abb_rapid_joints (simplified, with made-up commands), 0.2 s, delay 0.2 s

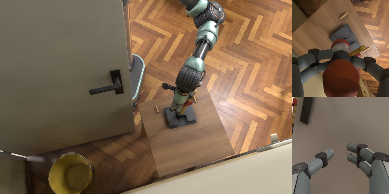R joints -34 2 98 115 -53 -60, 343 -74 166, 68 74 2, 66 -62 43, 24, tips 0 -21 145, 12 20 147, -12 20 146. L joints 2 60 104 61 -100 2, 414 474 249, -2 0 -100, -98 18 2, 28, tips 0 25 130, 12 -19 131, -12 -21 131. Torso joints 780. Base. Camera 778 397 1141, -37 -7 -93, -23 97 2
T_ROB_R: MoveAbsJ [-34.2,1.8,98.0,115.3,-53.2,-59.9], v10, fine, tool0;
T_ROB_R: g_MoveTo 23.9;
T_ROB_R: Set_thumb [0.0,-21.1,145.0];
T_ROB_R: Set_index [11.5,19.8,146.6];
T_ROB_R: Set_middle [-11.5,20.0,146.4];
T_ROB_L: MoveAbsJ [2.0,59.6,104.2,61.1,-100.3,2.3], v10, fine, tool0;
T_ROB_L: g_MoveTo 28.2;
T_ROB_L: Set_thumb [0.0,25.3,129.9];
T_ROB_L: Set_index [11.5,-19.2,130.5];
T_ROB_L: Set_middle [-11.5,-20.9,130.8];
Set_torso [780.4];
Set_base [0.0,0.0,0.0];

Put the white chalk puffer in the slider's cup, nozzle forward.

T_ROB_R: g_MoveTo 24.2;
T_ROB_R: Set_thumb [0.0,-20.6,145.2];
T_ROB_R: Set_index [11.5,20.7,147.0];
T_ROB_R: Set_middle [-11.5,20.3,146.0];
T_ROB_L: MoveAbsJ [1.8,58.2,103.5,59.5,-100.1,1.5], v40, fine, tool0;
T_ROB_L: g_MoveTo 13.3;
T_ROB_L: Set_thumb [0.0,19.3,127.7];
T_ROB_L: Set_index [11.5,-15.7,129.2];
T_ROB_L: Set_middle [-11.5,-15.2,128.7];
Set_base [-0.1,0.2,0.0];
